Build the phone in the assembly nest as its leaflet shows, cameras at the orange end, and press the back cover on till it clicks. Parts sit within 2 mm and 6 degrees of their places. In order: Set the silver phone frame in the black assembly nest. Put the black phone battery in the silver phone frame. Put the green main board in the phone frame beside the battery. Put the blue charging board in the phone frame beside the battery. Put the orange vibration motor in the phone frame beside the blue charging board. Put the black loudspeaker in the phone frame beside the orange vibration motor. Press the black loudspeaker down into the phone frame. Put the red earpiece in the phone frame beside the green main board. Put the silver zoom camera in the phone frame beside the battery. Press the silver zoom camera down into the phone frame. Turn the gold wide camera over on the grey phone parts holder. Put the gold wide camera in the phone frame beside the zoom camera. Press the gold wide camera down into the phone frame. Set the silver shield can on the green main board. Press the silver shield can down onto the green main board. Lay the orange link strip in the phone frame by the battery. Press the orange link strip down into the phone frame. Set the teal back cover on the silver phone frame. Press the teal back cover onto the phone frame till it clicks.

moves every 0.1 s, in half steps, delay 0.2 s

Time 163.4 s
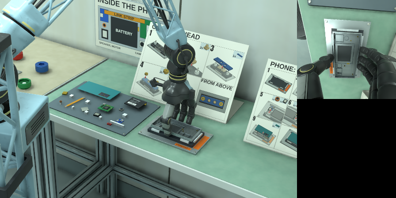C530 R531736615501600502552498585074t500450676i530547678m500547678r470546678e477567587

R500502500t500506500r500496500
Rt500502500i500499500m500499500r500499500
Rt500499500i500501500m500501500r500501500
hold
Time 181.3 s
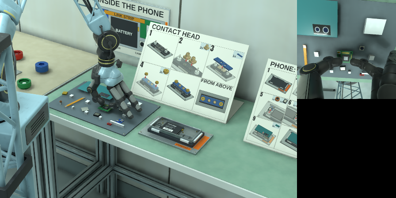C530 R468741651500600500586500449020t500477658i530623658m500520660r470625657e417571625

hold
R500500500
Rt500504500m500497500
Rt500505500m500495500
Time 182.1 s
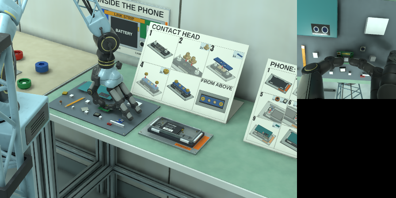C530 R468743651500600500586500449012t500481658i530623658m500516660r470625657e418572625

Ri500496503r500495504
Rt500501500i500496503r500495504
Rt500500501i500506494m500500501r500505495
Rt500504501m500497501
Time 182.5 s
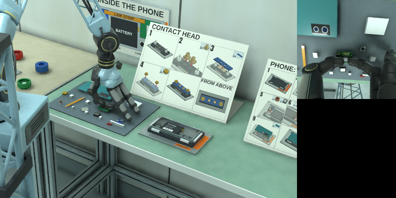C530 R468743651500600500586500449008t500482657i530617664m500513659r470618663e418572625

Rt500505501m500496501
Rm500495500
Rt500505500m500496500
Rt500504500
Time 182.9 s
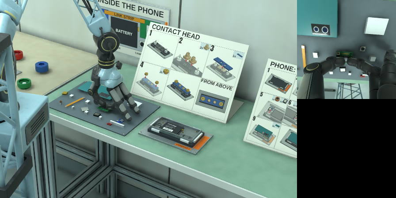C530 R468743651500600500586500449002t500485658i530619662m500510660r470618662e418572625

Rt500504500
Rt500501499i500505496m500497499r500505495
Ri500502498m500496498r500502498
Rt500501499i500499500r500501499
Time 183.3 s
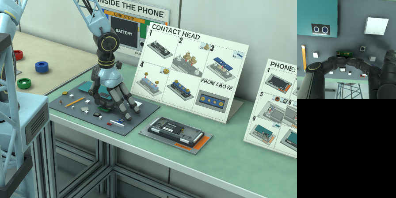C530 R468742651500600500586500449000t500488658i530619662m500508660r470619662e418572625

R500502500i500498502r500499500
hold
Ri500502499
Rr500503497
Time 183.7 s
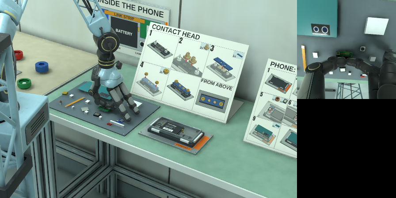C530 R468743651500600500586500449000t500488658i530615665m500508660r470614666e418572625

hold
Rt500500499i500501499m500498499r500503498
R500500500t500496500i500504497m500504500r500508494
Rt500491501i500507494m500510500
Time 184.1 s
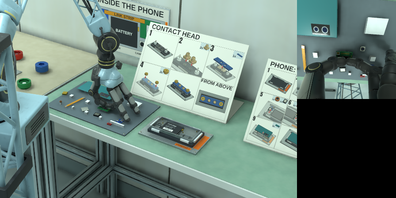C530 R468743651500600500586500449000t500488658i530617664m500508660r470611668e418572625

Rt500490501i500507494m500512500r500505496
Rr500505496
Rt500493500r500506495
Rr500506495
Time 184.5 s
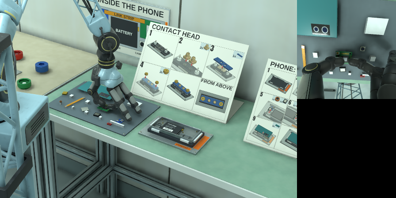C530 R468743651500600500586500449013t500481658i530623658m500517660r470618663e418572625

Rt500496500
Rt500499500r500502498
R500498500t500501500
R500496500
R500492500
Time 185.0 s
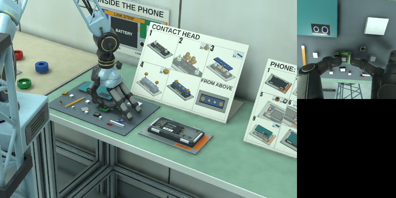C530 R468743651500600500586500449021t500476658i530624657m500520660r470624658e418572625

R500486500
R498482499
R498482499
R498486499
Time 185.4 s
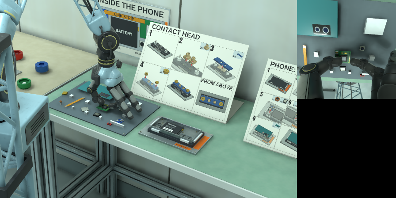C530 R468741651500600500586500449020t500477658i530624657m500520660r470625657e417571624

R500490500
hold
hold
hold
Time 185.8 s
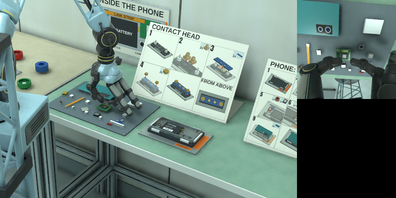C530 R468738651500600500586500449020t500477658i530624657m500520660r470625657e415569623

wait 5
R496502503
R494504504500502500500
R493510505
R494514504
